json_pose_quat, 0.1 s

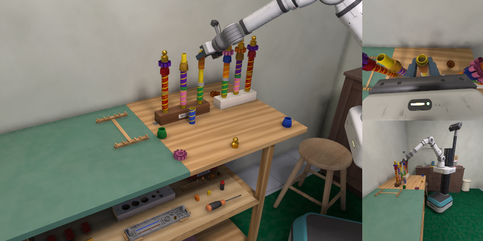R 799 -168 1062, 64 -46 -62, -58 -81 0, 28. Base. Camera 498 1214 1547, 24 -83 -50, -96 -28 1
{"arm": {"position": [0.799, -0.168, 1.062], "rotation": [0.133, 0.856, -0.277, 0.416], "gripper": 0.028}, "base": [0.000, 0.000, 0.000]}

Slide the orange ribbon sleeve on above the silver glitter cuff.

{"arm": {"position": [0.800, -0.168, 1.020], "gripper": 0.022}}
